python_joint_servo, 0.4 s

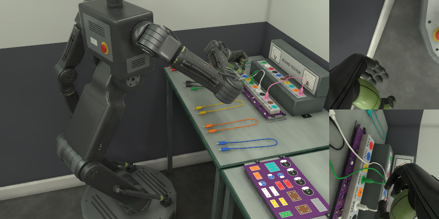R joints 43 43 -59 112 3 -78 11, 547 -244 923, 40 -63 -66, 85 53 1, 12, tips 17 28 107, 17 66 108, 6 43 74, -10 41 66, -21 39 59. L joints -33 11 -1 44 9 -29 37, -161 304 439, -69 -32 -65, -40 -58 71, 36, tips 15 -21 124, 21 -72 126, 4 -73 125, -12 -73 122, -27 -75 109. Torso joints 446. Base. Camera -649 -1121 1668, 52 65 -55, 77 -63 -1
right.servo_j([0.758, 0.746, -1.034, 1.953, 0.050, -1.356, 0.199])
right.gripper.move(0.012)
right.move_thumb(0.017, 0.028, 0.107)
right.move_index(0.017, 0.066, 0.108)
right.move_middle(0.006, 0.043, 0.074)
right.move_ring(-0.010, 0.041, 0.066)
right.move_little(-0.021, 0.039, 0.059)
left.servo_j([-0.580, 0.189, -0.023, 0.766, 0.164, -0.505, 0.651])
left.gripper.move(0.036)
left.move_thumb(0.015, -0.021, 0.124)
left.move_index(0.021, -0.072, 0.126)
left.move_middle(0.004, -0.073, 0.125)
left.move_ring(-0.012, -0.073, 0.122)
left.move_little(-0.027, -0.075, 0.109)
torso.move(0.446)
base.move(0.000, 0.000, 0.000)

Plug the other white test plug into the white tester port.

right.servo_j([0.770, 0.679, -0.933, 1.886, 0.323, -1.331, 0.227])
right.move_thumb(0.017, 0.027, 0.107)
left.gripper.move(0.037)
left.move_thumb(0.015, -0.021, 0.125)
left.move_little(-0.027, -0.076, 0.110)
